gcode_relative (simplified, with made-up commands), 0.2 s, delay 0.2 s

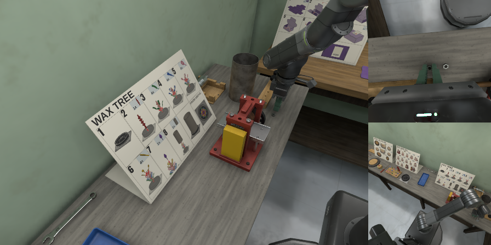R 414 -430 16, 0 0 -100, 0 100 0, 12. Camera 327 355 626, 42 -59 -69, -84 -54 -5

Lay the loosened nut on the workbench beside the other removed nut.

G91 G1 X0.0 Y0.0 Z0.0 A0.0 B0.0 C0.0 S27.1
